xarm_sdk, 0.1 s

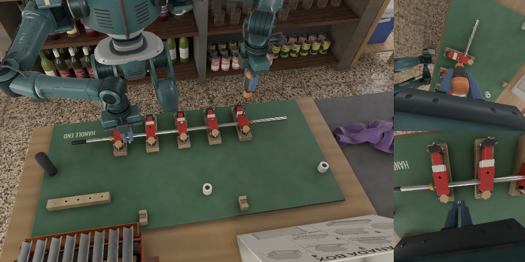R 473 -78 914, 0 0 -100, 1 100 0, 8. L 471 331 1039, 0 0 -100, 100 -4 0, 29. Base. Camera 1068 -27 1655, -59 18 -79, 29 96 0
right.set_servo_cartesian([473.5, -78.2, 914.1, -180.0, 0.1, 179.2])
right.set_gripper_position(61)
left.set_servo_cartesian([470.6, 331.3, 1038.7, 179.9, -0.2, 87.8])
left.set_gripper_position(223)
base.move(0.0, 0.0, 0.0)

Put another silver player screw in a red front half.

right.set_servo_cartesian([450.6, -40.4, 915.1, -180.0, 0.1, 206.7])
right.set_gripper_position(0)
left.set_servo_cartesian([471.7, 331.2, 1032.7, 180.4, -0.1, 56.3])
left.set_gripper_position(0)
